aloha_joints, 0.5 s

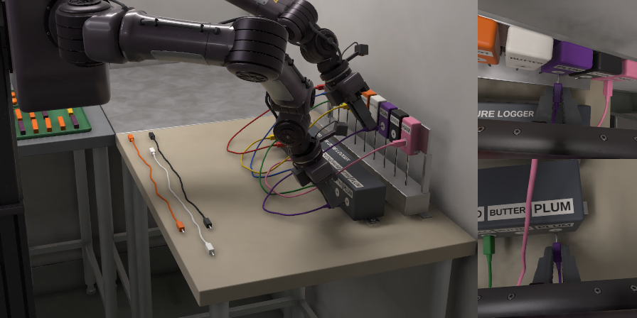R joints 91 39 -124 95 -40 -25 -38, 576 -196 43, 47 -1 -88, -1 -100 0, 11. L joints 98 -5 -127 51 -32 10 -13, 709 -95 165, 47 -34 -82, -1 -93 38, 11. Torso joints 803. Base. Camera -127 -1575 812, 31 86 -40, 94 -33 0
[1.710, -0.091, -2.209, 0.893, -0.557, 0.181, -0.231, 0.10, 1.593, 0.677, -2.164, 1.657, -0.698, -0.432, -0.662, 0.10, 0.803, 0.000, 0.000, 0.000]

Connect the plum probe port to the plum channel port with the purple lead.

[1.585, -0.231, -2.222, 0.514, -0.584, 0.341, -0.351, 0.00, 1.569, 0.613, -2.144, 1.504, -0.689, -0.348, -0.705, 0.00, 0.804, -0.001, 0.000, 0.000]
